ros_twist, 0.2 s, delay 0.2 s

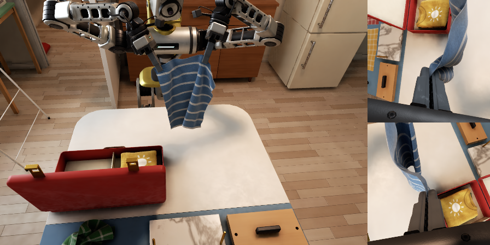R 387 -40 374, 34 46 -82, 94 -16 30, 2. L 396 124 407, 42 -35 -84, -88 8 -48, 2. Base. Camera 1170 -54 841, -72 10 -68, 11 99 3

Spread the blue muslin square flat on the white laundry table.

right_twist: {linear: {x: 0.014, y: -0.007, z: 0.040}, angular: {x: -0.25, y: -0.12, z: -0.08}}
right_gripper: {position: 0.000}
left_twist: {linear: {x: 0.000, y: 0.007, z: -0.011}, angular: {x: 0.13, y: 0.09, z: 0.33}}
left_gripper: {position: 0.001}
cmd_vel: {linear: {x: 0.000, y: 0.000}, angular: {z: 0.00}}
